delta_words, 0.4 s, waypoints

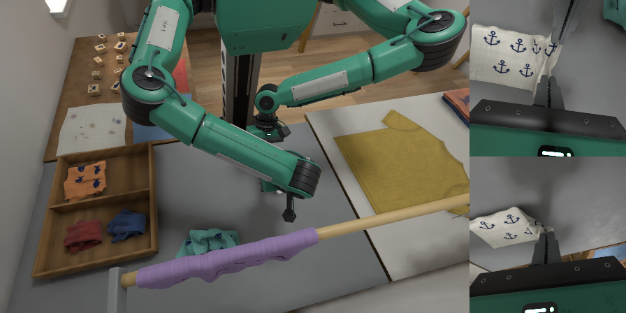R 124 627 296, -19 90 39, -97 -10 -23, 2. L 111 627 376, 1 90 -43, -97 -10 -24, 2. Base. Camera 719, 2 85 52, 100 -3 0

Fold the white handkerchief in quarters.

R right 41 up 11 away 7 tipnear 2 tipleft 7 open 1 L right 41 up 12 away 7 tipnear 1 tipleft 7 close 1 B500500500
